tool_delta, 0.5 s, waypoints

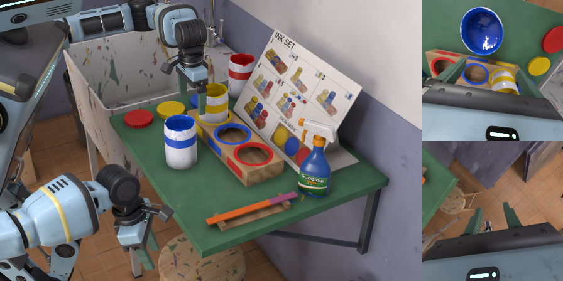R -135 922 856, 26 97 -1, -10 1 -99, 45. L -57 831 1363, 0 100 0, -47 0 89, 110. Base. Camera 1854, 0 58 81, 100 0 0

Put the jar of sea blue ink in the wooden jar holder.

R500501501500500500500 L557464504500500500500 B500500500
